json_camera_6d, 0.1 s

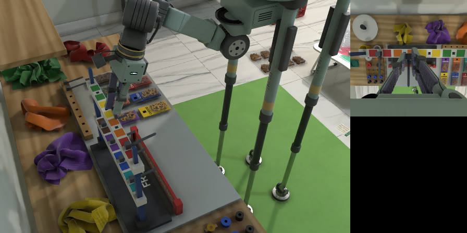R -149 -28 933, -30 79 53, -44 -61 66, 13. Base. Camera 1742, 0 -73 -68
{"arm": {"position": [-0.149, -0.028, 0.933], "rotation": [-0.844, 0.038, -0.535, -0.445, -0.607, 0.658], "gripper": 0.013}, "base": [0.000, 0.000, 0.000]}

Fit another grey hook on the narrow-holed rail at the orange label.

{"arm": {"position": [-0.148, -0.014, 0.929], "rotation": [-0.841, 0.031, -0.540, -0.446, -0.604, 0.660], "gripper": 0.000}, "base": [0.000, 0.000, 0.000]}
